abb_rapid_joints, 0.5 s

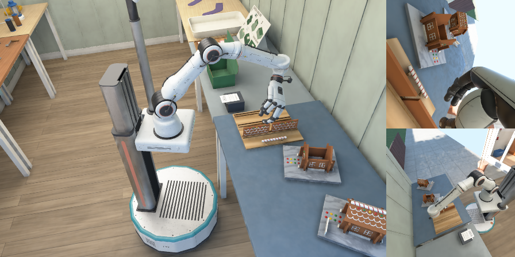R joints -22 40 78 -76 119 46, 579 75 154, -54 -20 -82, 37 -93 -1, 37, tips 21 37 176, 34 96 178, 9 96 178, -14 57 94, -30 55 85. Torso joints 541. Base. Camera 441 -1157 1218, -15 72 -68, 99 13 -8
MoveAbsJ [-22.4,39.8,77.7,-76.4,118.5,45.9], vmax, fine, tool0;
g_MoveTo 37.2;
Set_thumb [21.0,37.2,176.3];
Set_index [34.1,95.6,178.2];
Set_middle [9.2,95.9,177.6];
Set_ring [-14.0,57.0,93.9];
Set_little [-30.3,55.2,84.7];
Set_torso [541.3];
Set_base [0.0,0.0,0.0];

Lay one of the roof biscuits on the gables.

MoveAbsJ [-23.8,45.6,73.8,-81.7,127.9,42.4], vmax, fine, tool0;
g_MoveTo 37.7;
Set_thumb [21.2,36.6,176.3];
Set_ring [-14.1,57.2,93.8];
Set_little [-30.8,55.9,83.8];
Set_base [0.1,0.0,0.0];
